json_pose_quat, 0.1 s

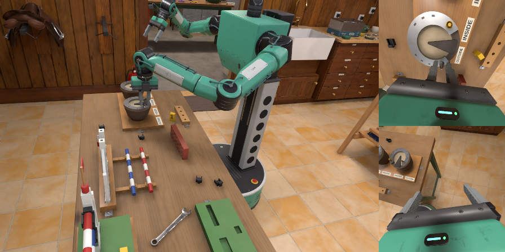R 456 -414 266, 56 12 -82, 20 -98 0, 110. L 678 105 124, 0 0 -100, -98 20 0, 21. Base. Camera 1030 1105 698, -43 -72 -55, -88 46 9
{"right": {"position": [0.456, -0.414, 0.266], "rotation": [0.031, -0.949, -0.098, -0.299], "gripper": 0.110}, "left": {"position": [0.678, 0.105, 0.124], "rotation": [0.002, -0.634, 0.774, 0.000], "gripper": 0.021}, "base": [0.000, 0.000, 0.000]}

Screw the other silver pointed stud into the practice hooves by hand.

{"left": {"position": [0.677, 0.105, 0.123], "rotation": [0.002, -0.634, 0.774, 0.001], "gripper": 0.000}}
